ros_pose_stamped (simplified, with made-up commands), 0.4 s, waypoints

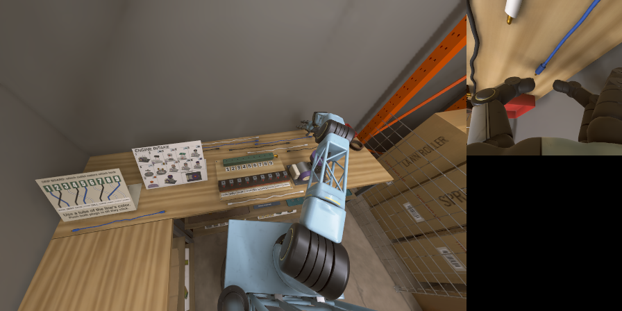R 1005 -411 51, 37 -24 -90, 72 69 11, 31, tips 0 -29 158, 30 123 159, 0 26 160, -30 124 157. Base. Head 3 53. Camera 14 207 1004, 60 3 -80, 5 -100 0
pose: {position: {x: 1.0054, y: -0.4107, z: 0.0508}, orientation: {x: 0.393, y: 0.892, z: -0.036, w: 0.220}}
gripper: {position: 0.0311}
thumb: {thumb_x: 0.0000, thumb_y: -0.0286, thumb_z: 0.1580}
index: {index_x: 0.0303, index_y: 0.1227, index_z: 0.1588}
middle: {middle_x: 0.0000, middle_y: 0.0258, middle_z: 0.1600}
ring: {ring_x: -0.0303, ring_y: 0.1244, ring_z: 0.1569}
base: {forward: 0.0000, left: 0.0000, turn_left: 0.000}
head: {pan: 0.054, tilt: 0.925}

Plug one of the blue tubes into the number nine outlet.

pose: {position: {x: 1.0047, y: -0.4114, z: 0.0087}, orientation: {x: 0.403, y: 0.894, z: -0.007, w: 0.196}}
gripper: {position: 0.0314}
thumb: {thumb_x: 0.0000, thumb_y: -0.0288, thumb_z: 0.1578}
index: {index_x: 0.0303, index_y: 0.1252, index_z: 0.1564}
middle: {middle_x: 0.0000, middle_y: 0.0259, middle_z: 0.1599}
ring: {ring_x: -0.0303, ring_y: 0.1246, ring_z: 0.1567}
